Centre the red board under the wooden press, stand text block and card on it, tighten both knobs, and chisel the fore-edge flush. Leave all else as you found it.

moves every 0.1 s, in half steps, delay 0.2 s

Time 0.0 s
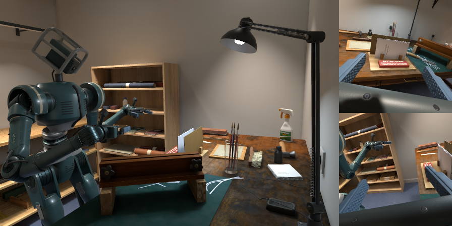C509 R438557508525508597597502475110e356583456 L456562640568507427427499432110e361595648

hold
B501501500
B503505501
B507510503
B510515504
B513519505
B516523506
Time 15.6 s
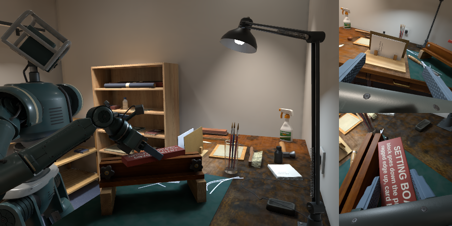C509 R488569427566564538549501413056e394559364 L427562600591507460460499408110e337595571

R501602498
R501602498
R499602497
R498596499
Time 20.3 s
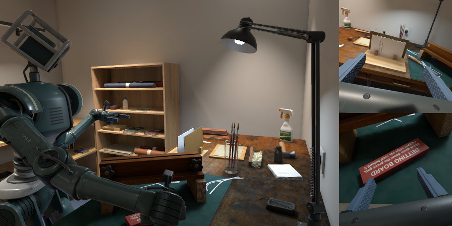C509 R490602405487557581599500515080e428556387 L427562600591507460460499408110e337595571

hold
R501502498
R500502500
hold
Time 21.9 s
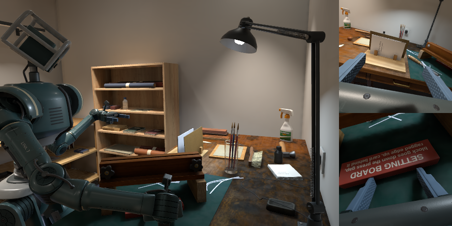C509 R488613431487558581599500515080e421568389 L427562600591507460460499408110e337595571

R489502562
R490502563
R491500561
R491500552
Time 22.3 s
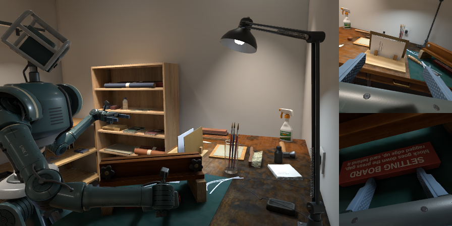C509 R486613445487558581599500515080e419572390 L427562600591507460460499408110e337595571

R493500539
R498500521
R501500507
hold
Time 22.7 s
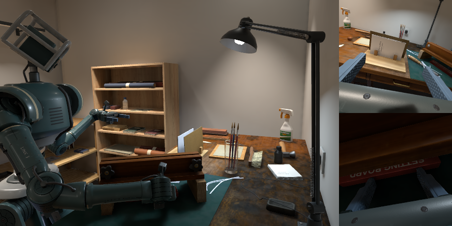C509 R484613452487558581599500515080e418574392 L427562600591507460460499408110e337595571

R500500500
R500500496
R499496475
R500492451
R502484427
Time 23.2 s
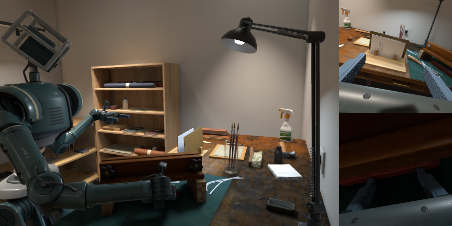C509 R484613450487558581599500515080e418574391 L427562600591507460460499408110e337595571

R501472415
R500448426
R500424446
R499408475
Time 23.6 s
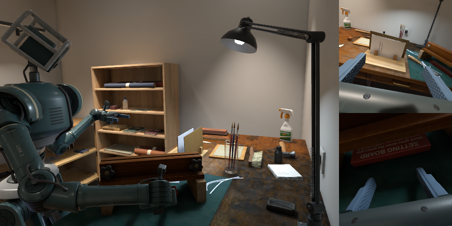C509 R485604432488557581599500515080e417569384 L427562600591507460460499408110e337595571

R498402495
R498400504
R498400504
R498400504
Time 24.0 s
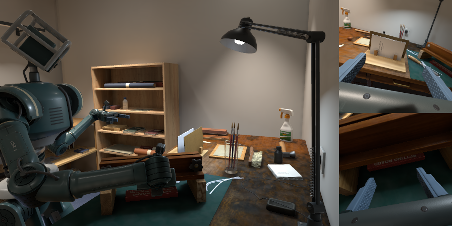C509 R485585430488558581599500515080e417562379 L427562600591507460460499408110e337595571

R500400504e516472499
R500400504
R500404504
R498420504
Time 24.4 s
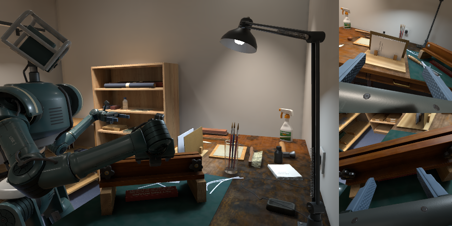C509 R484563431488558581599500515080e421555378 L427562600591507460460499408110e337595571

R498442504
R499470502
R502492501
hold
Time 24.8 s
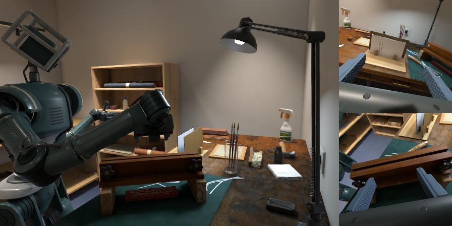C509 R484550432488558581599500515080e423550379 L427562600591507460460499408110e337595571

R500500500
hold
B500502500
B501504499
B502506497
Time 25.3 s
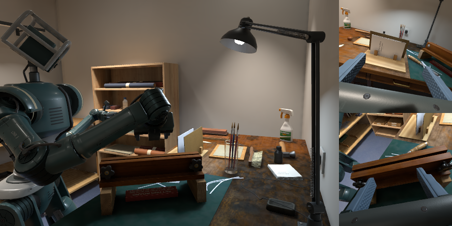C509 R484550432488558581599500515080e424550379 L427562600591507460460499408110e337595571

B503509496
B503512496
B504515496
B505517494
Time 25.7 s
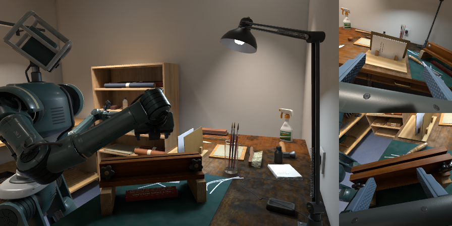C509 R485550434489558581599500514080e423550382 L430562603591507459459499409110e339595575

B506519493
B506522492
B506524492
B507526491
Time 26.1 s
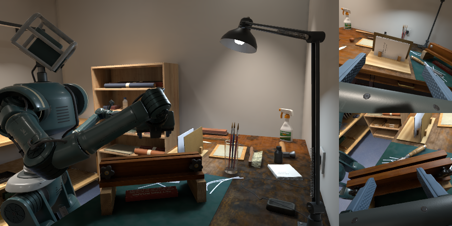C509 R486550441490558581599500512080e423550389 L435562611590507457457499410110e342595584

B508528491
B508530490
B509531489
B510533488
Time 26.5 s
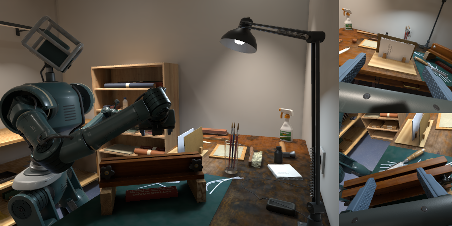C509 R487550449493558581600500509080e424550400 L441562620589507455455499411110e348595597

B510534488
B510536488
B510537488
B510537487
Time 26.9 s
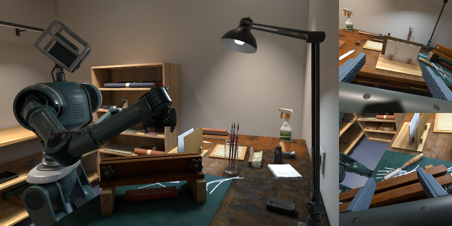C509 R490550459496558582600500505080e424550413 L449562632587507451451499413110e356595612

B511538487
B511539487
B511539486
B511539486
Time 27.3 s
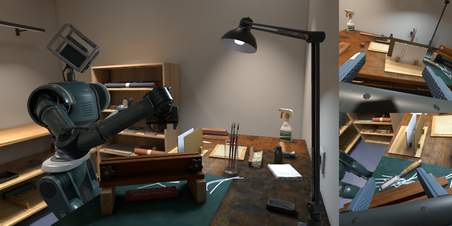C509 R493550472499558582600500501080e426550427 L461562647585507448448499415110e366595629

B511539487
B511539487
B511538487
B511538487
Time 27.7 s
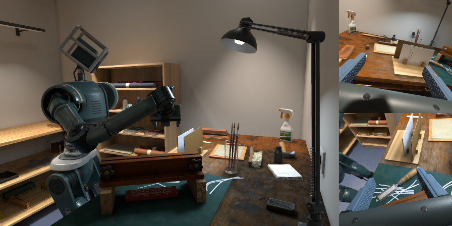C509 R497550484503558582600500497080e427550441 L472562660583507444444499417110e376595646

B511537487
B510536487
B510535488
B509534488
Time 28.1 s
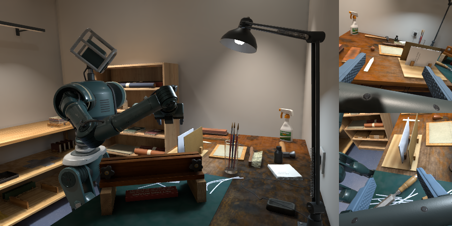C509 R501550494506558582600500493080e430550455 L482562670581507441441499419110e387595661

B509532489
B509530490
B508529490
B507527490
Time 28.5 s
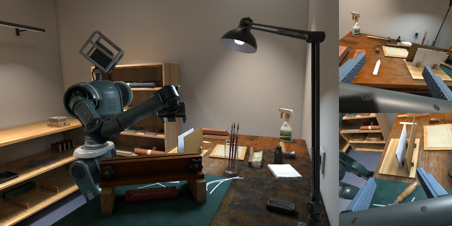C509 R504550503508558581599500490080e432550467 L491562681578507438438499421110e396595675

B507525491
B507522493
B506520493
B505518494
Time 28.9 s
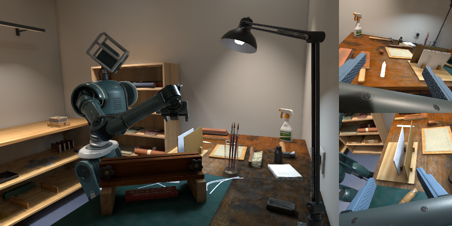C509 R508550511511558581599500487080e435550476 L500562689577507436436499423110e404595685

B504516495
B503513496
B503510496
B502508497
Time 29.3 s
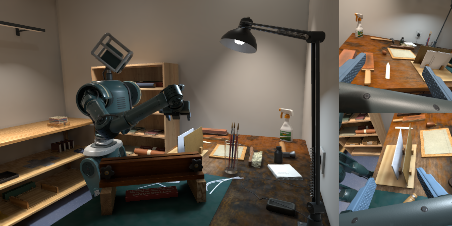C509 R510550515512558581599500485080e436550482 L505562693576507435435499424110e409595691

B501505498
hold
hold
hold
